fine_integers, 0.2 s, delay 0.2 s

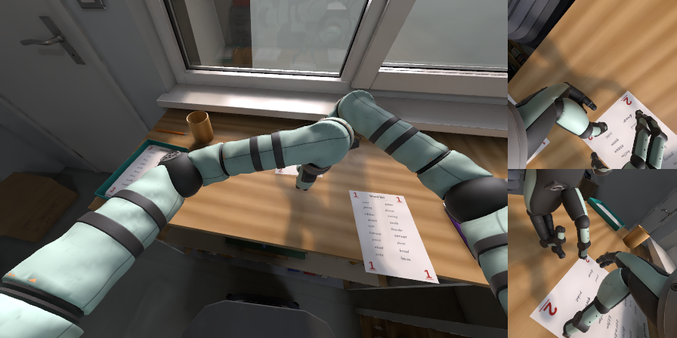R 592 -92 18, -16 1 -99, 2 100 1, 81, tips 12 -22 97, 18 100 97, 4 100 99. L 535 -82 39, 74 -1 -67, 67 -1 74, 17, tips 13 -19 104, 13 -60 105, 5 -37 62. Base. Head 6 36. Camera 237 8 450, 59 9 -80, 10 -99 -3
59239,-9246,1801,-214,-29843,-150,8060,1248,-2195,9719,1808,10013,9738,359,10048,9893,53496,-8200,3904,17415,17129,7578,1680,1282,-1886,10433,1323,-5958,10541,533,-3694,6241,0,0,0,1067,6281

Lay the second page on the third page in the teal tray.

59225,-9164,379,-310,-29831,-137,8060,1245,-2100,9766,1805,9915,9786,361,10033,9903,53512,-8203,3897,17418,17130,7583,1697,1296,-1864,10435,1319,-5968,10539,532,-3698,6205,-7,12,0,1072,6282
